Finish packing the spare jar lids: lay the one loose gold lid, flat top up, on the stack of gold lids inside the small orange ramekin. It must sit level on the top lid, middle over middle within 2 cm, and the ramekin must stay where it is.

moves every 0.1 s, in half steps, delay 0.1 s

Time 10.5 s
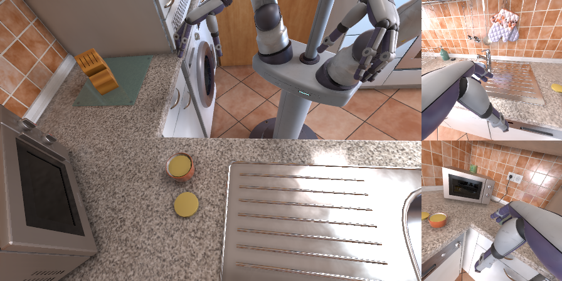C557 R470599392483589459404475486106t516488636i528615637m506616638r482616634 L558587350452583472461509592105t517512636i528385637m505384638r482384634

hold
Lm500501500
Lm500519500r501510502
Lm500542495r504541499
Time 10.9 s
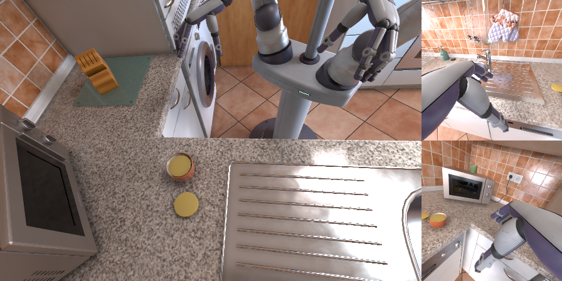C557 R470599392483589459404475486106t516488636i528615637m506616638r482616634 L558587350452583472461509592105t517512636i528385637m506385638r482384634

Lm500565476r506569479
Li500501500m500559461r505569459
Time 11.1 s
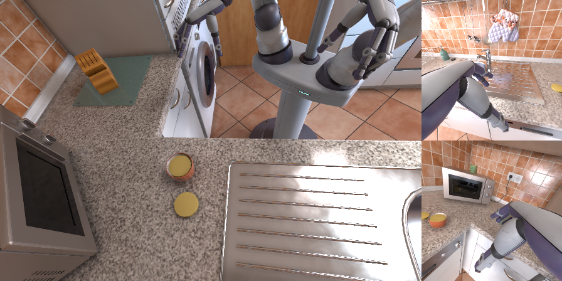C557 R470599392483589459404475486106t516488636i528615637m505616638r482616634 L558587350452583472461509592096t517512636i528385637m505415636r485410636

Lr503542463
hold
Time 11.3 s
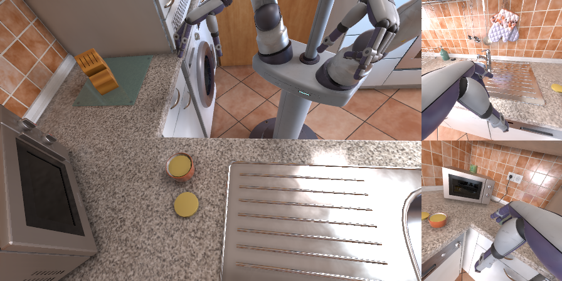C557 R470599392483589459404475486106t516488636i528615637m505616638r482616634 L558587350452583472461509592074t517512636i528386637m505457610r489460608

Lr500505490
Lr500503492
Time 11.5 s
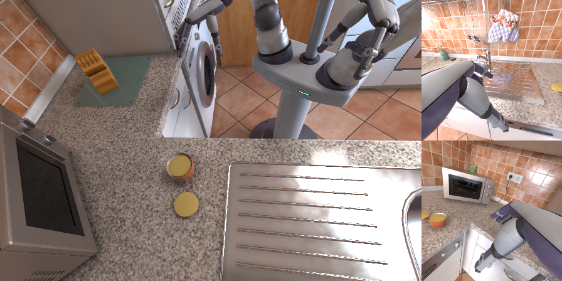C557 R470599392483589459404475486106t516488636i528615637m505616638r482616634 L558587350452583472461509592071t517512636i528386637m506463600r489467596

L490504490r500502493
L472510475502502500500
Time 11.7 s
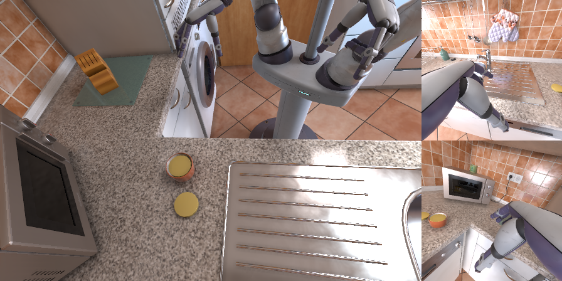C557 R470599392483589459404475486106t516488636i528615637m506616638r482616634 L557587350452583472462509592071t517512636i528386637m506463599r489469591

L453518459502506502500
L437526444502508502500
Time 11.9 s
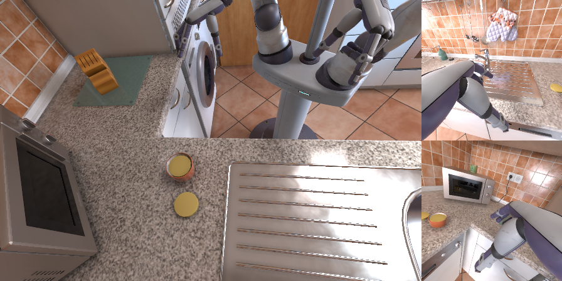C557 R470599392483589459404475486106t516488636i528615637m505616638r482616634 L554588346452583473463508592071t517512636i528386637m505463599r489469588

L428530437502508502500
L425530436502508502500
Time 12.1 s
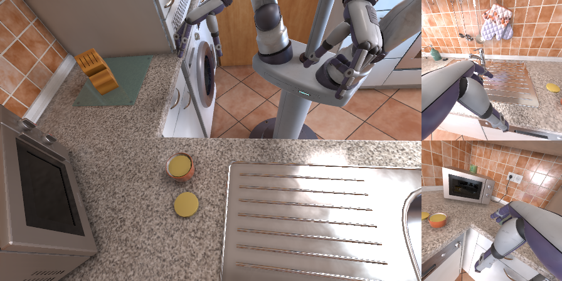C557 R470599392482589459404475486106t516488636i528615637m505616638r482616634 L546591339451584476466507594071t517512636i528386637m505463599r489469588

L426528438502508502500
L426530438503508504500
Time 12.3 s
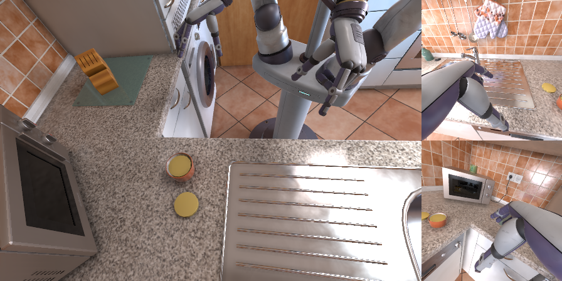C557 R470599392482589459404475486106t516488636i528615637m506616638r482616634 L538594333450584479468505595071t517512636i528386637m505463599r489469588

L426532438503508504500
L426530440502508502500
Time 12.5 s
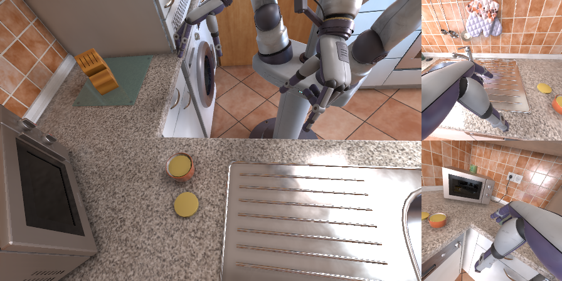C557 R470599392482589459404475486106t516488636i528615637m506616638r482616634 L530598326449584482471504596071t517512636i528386637m505463599r489469588

L424532438502508502500
L424534440503506504500
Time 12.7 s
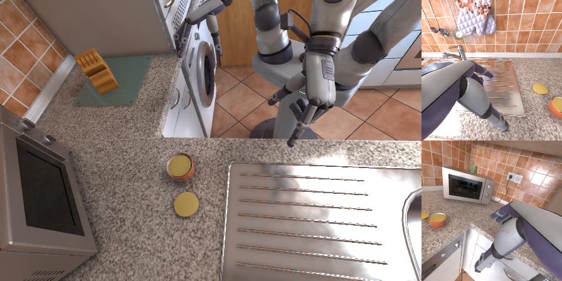C557 R470599392482589459404475486106t516488636i528615637m505616638r482616634 L521601319448584485475502597071t517512636i528386637m506463599r489469588

L422536441503506504500
L423536443500508502500
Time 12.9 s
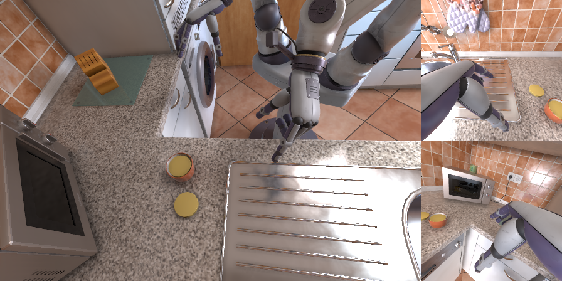C557 R470599392482589459404475486106t516488636i528615637m506616638r482616634 L513605313447584487477500597071t517512636i528386637m506463599r489469588

L423536445500508502500
L421538445503508504500
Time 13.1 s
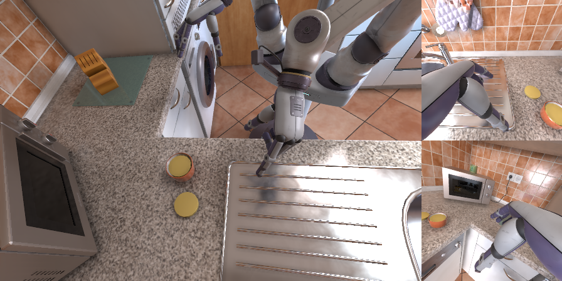C557 R470599392482589459404475486106t516488636i528615637m506616638r482616634 L504609306447584489480500598071t517512636i528386637m506463599r489469588

L423540447503508504500
L421542447502508502500
